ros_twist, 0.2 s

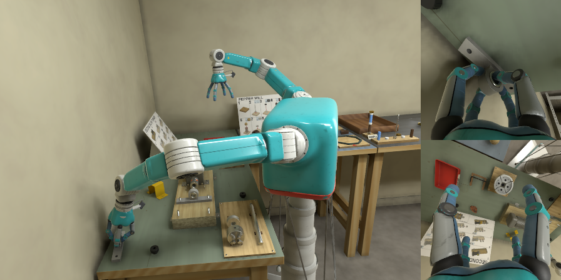R 466 -281 372, 0 0 -100, 0 100 0, 126, tips 0 -73 123, 72 0 123, 0 72 123, -72 0 123. L 556 519 28, 27 20 -94, -76 -56 -34, 9, tips 0 14 121, 24 0 123, 0 -8 122, -24 0 122. Base. Camera -94 1052 634, 41 -85 -33, -91 -41 -8

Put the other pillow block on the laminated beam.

right_twist: {linear: {x: 0.000, y: 0.000, z: 0.000}, angular: {x: 0.00, y: 0.00, z: 0.00}}
right_gripper: {position: 0.126}
right_thumb: {thumb_x: 0.000, thumb_y: 0.000, thumb_z: 0.000}
right_index: {index_x: 0.000, index_y: 0.000, index_z: 0.000}
right_middle: {middle_x: 0.000, middle_y: 0.000, middle_z: 0.000}
right_ring: {ring_x: 0.000, ring_y: 0.000, ring_z: 0.000}
left_twist: {linear: {x: -0.007, y: -0.004, z: 0.039}, angular: {x: 0.00, y: 0.00, z: 0.00}}
left_gripper: {position: 0.000}
left_thumb: {thumb_x: 0.000, thumb_y: 0.000, thumb_z: 0.000}
left_index: {index_x: 0.000, index_y: 0.000, index_z: 0.000}
left_middle: {middle_x: 0.000, middle_y: 0.006, middle_z: -0.005}
left_ring: {ring_x: 0.000, ring_y: 0.000, ring_z: 0.000}
cmd_vel: {linear: {x: 0.000, y: 0.000}, angular: {z: 0.00}}
